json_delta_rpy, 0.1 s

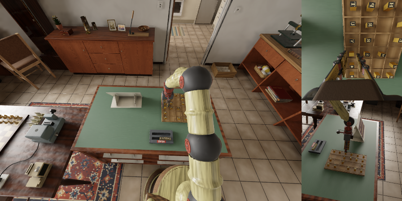R 657 214 64, -1 0 -100, 24 -97 0, 32. Base. Camera 52 212 940, 58 14 -81, 23 -97 0

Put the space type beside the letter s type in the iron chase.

{"arm": {"position": {"x": 0.3, "y": 0.1, "z": -6.4}, "rotation": {"roll": 0.1, "pitch": -0.5, "yaw": 1.0}}}
